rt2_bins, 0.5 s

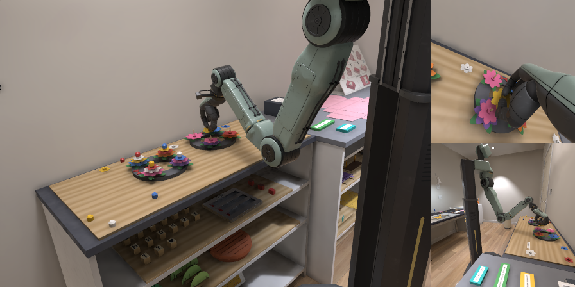R 419 -460 82, 0 1 -100, 43 -90 -1, 2, tips 23 41 129, 25 69 131, 8 54 76, -14 51 68. Base. Camera 324 800 514, 6 -93 -37, -100 -4 -6

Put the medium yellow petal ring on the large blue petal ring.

0 123 40 126 127 129 132 255 128 128 128 128 128 128 128 128 128 128 128 128 128 128 128
